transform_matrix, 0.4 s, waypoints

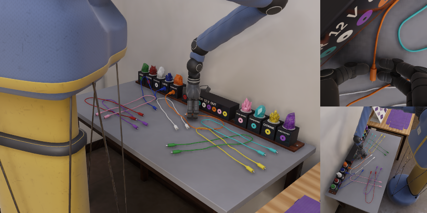R 649 -308 2, 1 0 -100, -95 -32 -1, 17, tips 0 -21 158, 15 19 160, -15 19 159. Base. Camera -837 -649 723, 86 30 -41, 34 -94 2
matrix: 0.317 -0.949 0.007 0.649 -0.949 -0.317 -0.002 -0.308 0.005 -0.006 -1.000 0.002; gripper: 0.017; thumb: 0.000 -0.021 0.158; index: 0.015 0.019 0.160; middle: -0.015 0.019 0.159
base: 0.000 0.000 0.000

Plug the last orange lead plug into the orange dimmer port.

matrix: 0.317 -0.949 0.008 0.649 -0.949 -0.317 -0.002 -0.307 0.004 -0.007 -1.000 0.001; gripper: 0.008; thumb: 0.000 -0.017 0.159; index: 0.015 0.014 0.160; middle: -0.015 0.015 0.160
